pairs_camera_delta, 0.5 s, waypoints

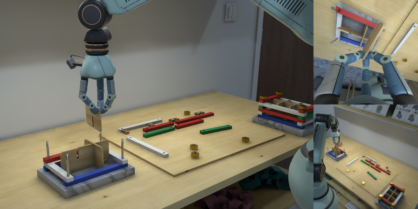R -156 10 1090, 0 96 29, 85 -15 50, 3, tips 0 -13 146, 6 4 146, -7 5 146. Base. Camera 514, 1 -96 -28

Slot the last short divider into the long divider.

position x=-36 y=+43 z=-48 rotation rx=-0.3 ry=-9.1 rz=-2.3 grip=-3 thumb thumb_x=+0 thumb_y=+5 thumb_z=-2 index index_x=-4 index_y=-4 index_z=-3 middle middle_x=+4 middle_y=-3 middle_z=-2 | base forward=+0 left=+0 turn_left=+0.0
